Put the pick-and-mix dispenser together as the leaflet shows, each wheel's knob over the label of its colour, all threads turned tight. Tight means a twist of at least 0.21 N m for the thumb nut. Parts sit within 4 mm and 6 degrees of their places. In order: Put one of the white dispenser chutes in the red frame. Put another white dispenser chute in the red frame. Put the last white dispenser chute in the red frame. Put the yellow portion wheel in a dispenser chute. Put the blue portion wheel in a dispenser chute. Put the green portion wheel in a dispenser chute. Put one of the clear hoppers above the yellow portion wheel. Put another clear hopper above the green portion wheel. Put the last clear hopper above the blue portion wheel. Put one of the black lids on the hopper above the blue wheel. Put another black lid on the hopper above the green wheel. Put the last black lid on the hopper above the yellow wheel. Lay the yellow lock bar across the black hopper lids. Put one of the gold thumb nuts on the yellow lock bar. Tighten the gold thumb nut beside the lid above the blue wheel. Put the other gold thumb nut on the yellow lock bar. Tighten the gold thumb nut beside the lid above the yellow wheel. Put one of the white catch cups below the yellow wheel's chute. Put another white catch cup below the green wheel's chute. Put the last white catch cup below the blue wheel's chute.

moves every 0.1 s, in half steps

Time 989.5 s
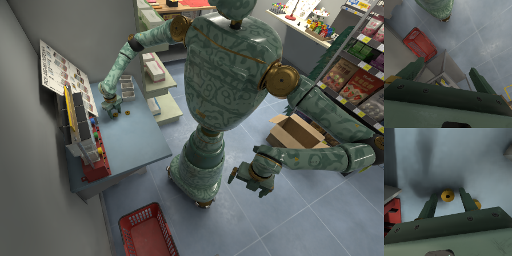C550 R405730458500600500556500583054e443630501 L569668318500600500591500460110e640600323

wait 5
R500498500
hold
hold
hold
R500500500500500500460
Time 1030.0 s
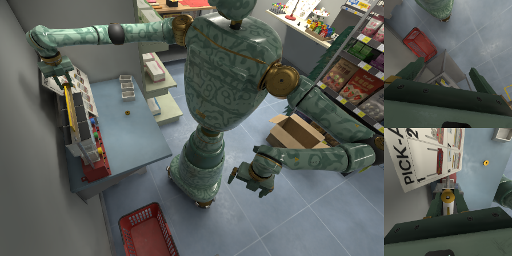C550 R375651426500600500579500561030e428608474 L569668318500600500591500460110e640600323

hold
hold
R500500500500524500500
R500500500500542500500
R500500500500534500500
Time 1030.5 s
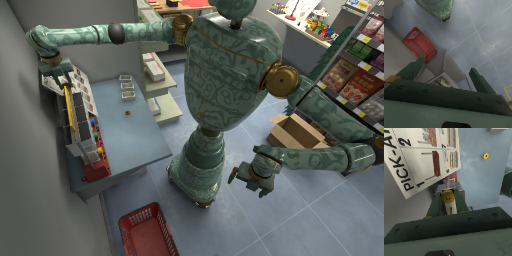C550 R375651426500600500589500546030e428607474 L569668318500600500591500460110e640600323

hold
hold
hold
R500500500500522500500
R500500500500542500500
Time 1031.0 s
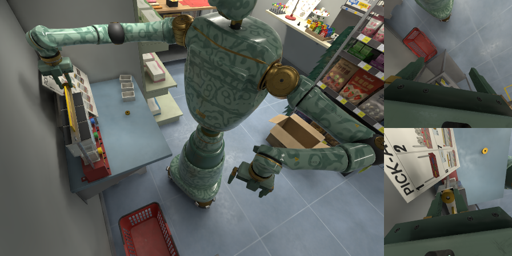C550 R375651426500600500594500535029e428607474 L569668318500600500591500460110e640600323

R500500500500534500500
hold
hold
R500500500500526500500
R500500500500544500500
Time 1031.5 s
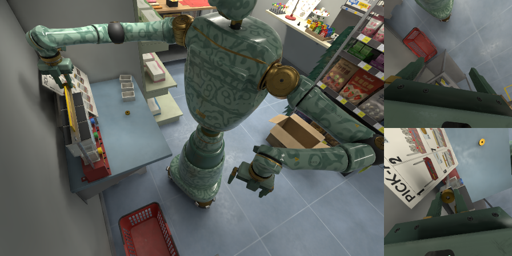C550 R375651426500600500599500515029e428607474 L569668318500600500591500460110e640600323

R500500500500534500500
R500500500
hold
hold
R500500500500526500500
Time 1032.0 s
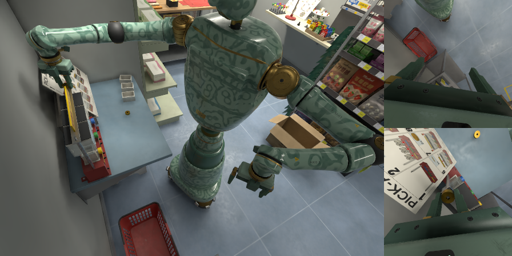C550 R375651426500600500600500500030e428606474 L569668318500600500591500460110e640600323

R500500500500544500500
R499500501500534500500
R500500503500514500500
hold
hold
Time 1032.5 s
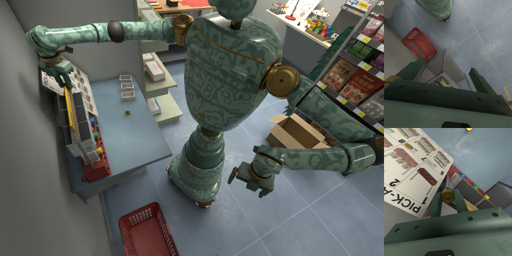C550 R375651425500600500598500479029e427606474 L569668318500600500591500460110e640600323

R500500503500524500500
R501500501500542500500
R500500500500534500500
hold
hold
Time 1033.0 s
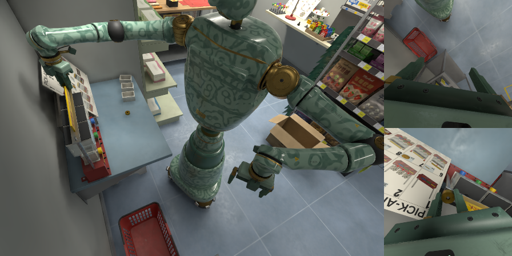C550 R375651426500600500591500460029e427605475 L569668318500600500591500460110e640600323

hold
R500500500499500501510
hold
hold
hold
R500490500
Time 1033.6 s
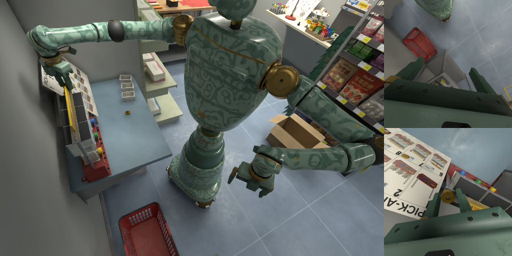C550 R375651426500600499591500459039e427605475 L569668318500600500591500460110e640600323

R500474500
R510460504500502500500
R527456513500506500500
R546476525500512500500
R566510539500518497500
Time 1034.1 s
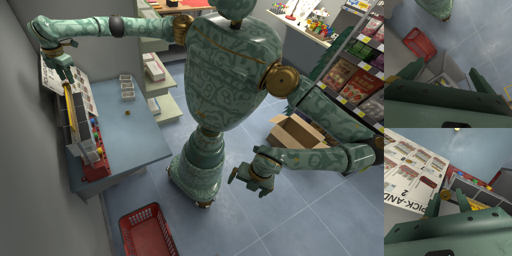C550 R380643428499600499589501455039e428602481 L569668318500600500591500460110e640600323

R573544546500520497516
R571566548500522497500
R560578545499522499500
R552586542499522499500
R547590540500520497500
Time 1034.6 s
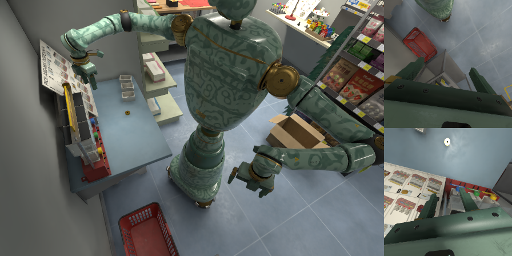C550 R396660439499600499579500439055e434604502 L569668318500600500591500460110e640600323

R545590540501520499500
R543590539500520500500
R543590539500520500500
R543590539499520499500
R543590539499520499500
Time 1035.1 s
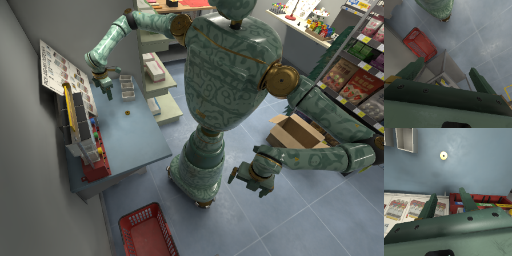C550 R407684450500600500566500425055e439605510 L569668318500600500591500460110e640600323

R543590539499520501500
R540588539499518501500
R540588539500518500500
R540590536500520500500
R535584530500520500500
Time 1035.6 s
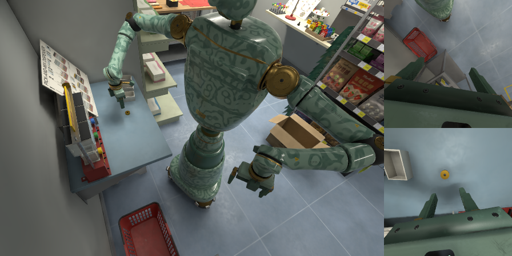C550 R418708460499600500552501415055e441609512 L569668318500600500591500460110e640600323

R527572524500516500500
R517554517499512501500
R511534509
R503518503500504500500e496506490
hold
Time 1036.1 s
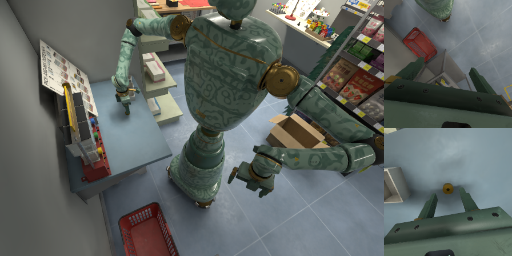C550 R422721463499600500544500410055e442614510 L569668318500600500591500460110e640600323

R500502500
R501500501
hold
hold
R500512500
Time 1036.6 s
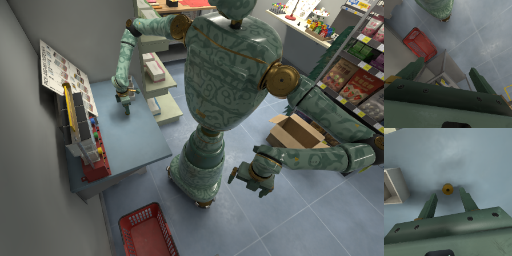C550 R422722463499600500543500410055e442614510 L569668318500600500591500460110e640600323

R501524501500498500500
R503532503
R501532501
R501528501
R500520500
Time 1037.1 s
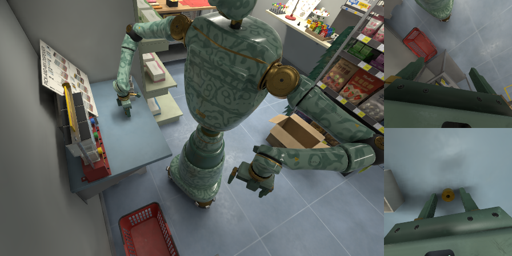C550 R423729464499600500544500410055e442619507 L569668318500600500591500460110e640600323

hold
hold
hold
R500500500500500500460
R500500500500500500460
R501500499500500500460
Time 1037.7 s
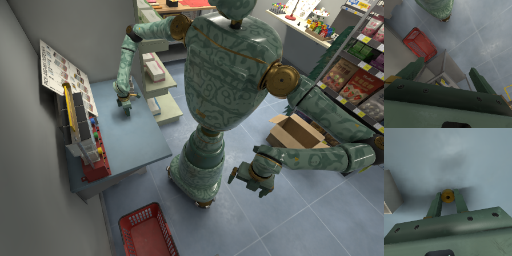C550 R422730464499600500544500410028e442620507 L569668318500600500591500460110e640600323

R500500500500500500471
hold
hold
R500490500
R500472500
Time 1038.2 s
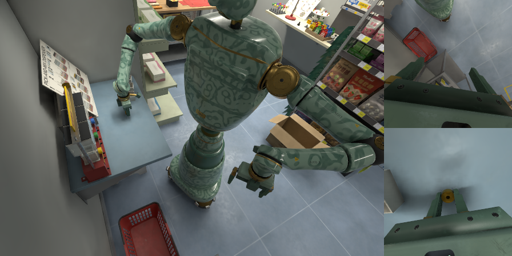C550 R422729464499600500544500410028e442620507 L569668318500600500591500460110e640600323

R500452492
R500436475
R501428452
R502428431
R503430419
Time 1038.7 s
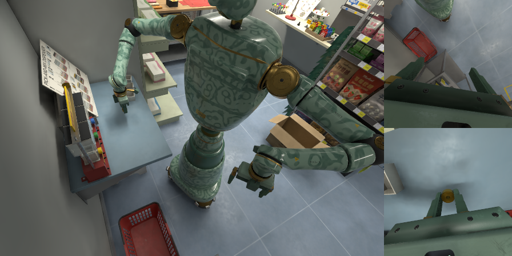C550 R423712452499600500544500410028e440613508 L569668318500600500591500460110e640600323

R501432415
R501432415
R500428414
R501430415
R500430414
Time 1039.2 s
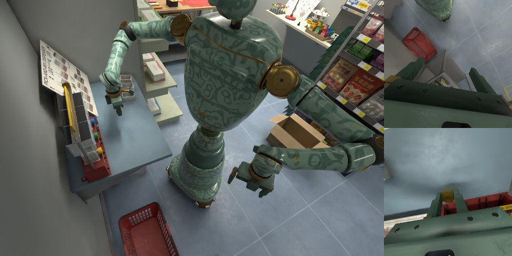C550 R423694430499600500544500410028e436615499 L569668318500600500591500460110e640600323

R501432415
R500430414
R500430417
R500428414
R501430415
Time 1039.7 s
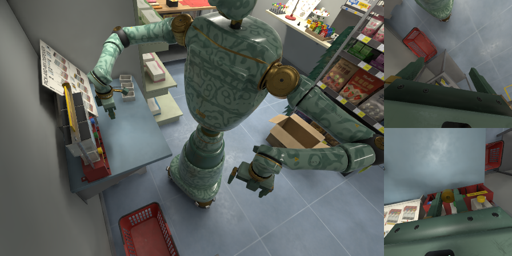C550 R423675407500600500544500410028e430615481 L569668318500600500591500460110e640600323

R501430415
R501430415
R501430415
R501428415
R501428415
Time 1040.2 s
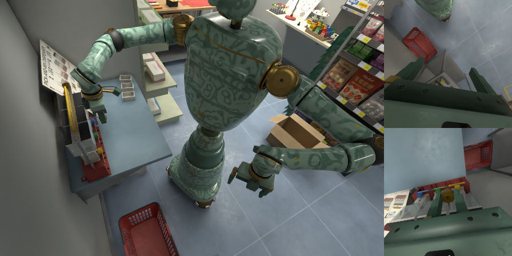C550 R423657385500600500544500410028e428608459 L569668318500600500591500460110e640600323

R498430415
R494432416
R483436416
R467442415
R456454423
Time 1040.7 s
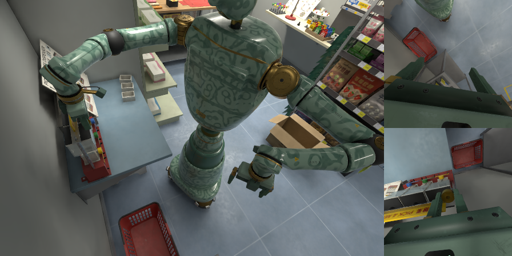C550 R419640362501600500544500410028e434597434 L569668318500600500591500460110e640600323

R450470440
R454484458
R465492478499500504500
R479498490
hold
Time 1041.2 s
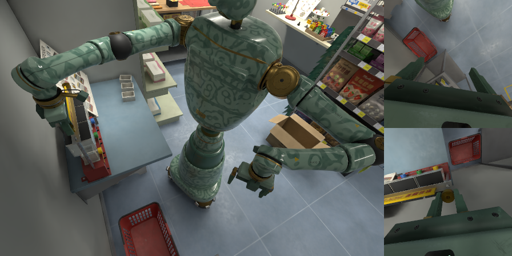C550 R410637354500600500544500410028e446591417 L569668318500600500591500460110e640600323

R496500501
R497500503
hold
hold
R500514503
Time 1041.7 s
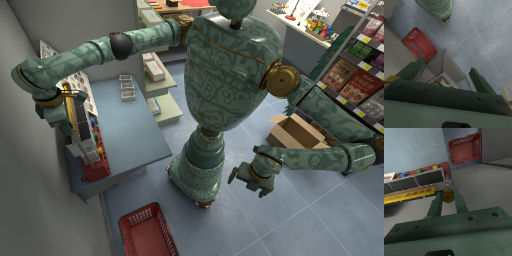C550 R410637354500600500544500410028e446591417 L569668318500600500591500460110e640600323

R501526504
R501536504
R501536501
R501530501
R500520500
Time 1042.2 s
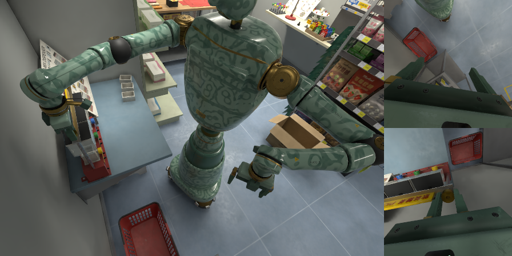C550 R410646355500600500544500410028e444596418 L569668318500600500591500460110e640600323

R499516501
R500512500
hold
R501502501
hold
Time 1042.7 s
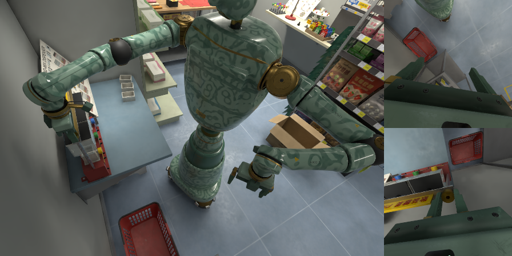C550 R410648355499600500544500410028e444598419 L569668318500600500591500460110e640600323

hold
R500504500
R500508500500506500500
R501508501500538500500
R500502503500572500500
